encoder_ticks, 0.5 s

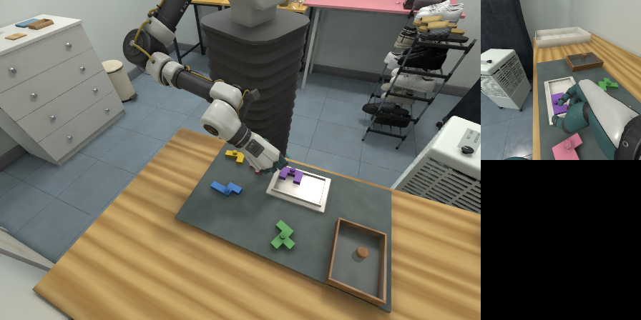R joints -21 50 111 66 -35 26, 388 -320 75, 8 60 -79, 99 -15 -1, 12, tips 16 28 124, 15 67 125, 6 43 73, -10 41 65, -22 40 58. Torso joints 419. Base. Camera 632 -685 569, -49 43 -76, 69 73 -4
1807,2618,3311,2794,1650,2347,12,16,28,124,15,67,125,6,43,73,-10,41,65,-22,40,58,419,0,0,2048

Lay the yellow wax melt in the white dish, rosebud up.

1568,2641,3409,2159,1743,2994,13,16,28,124,15,67,125,6,43,74,-10,40,65,-21,39,60,419,0,0,2048
